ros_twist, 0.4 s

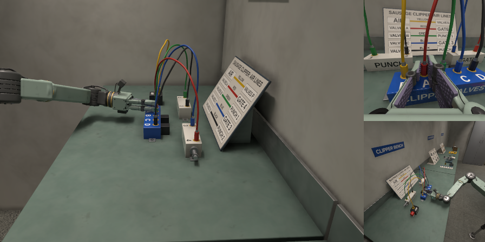R 913 20 71, 98 -18 -8, -18 -98 2, 14. Base. Camera 934 -1074 452, 8 92 -38, 100 -8 2

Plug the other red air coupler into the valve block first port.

twist: {linear: {x: 0.000, y: 0.000, z: 0.000}, angular: {x: 0.00, y: 0.00, z: 0.00}}
gripper: {position: 0.028}
cmd_vel: {linear: {x: 0.000, y: 0.000}, angular: {z: 0.000}}
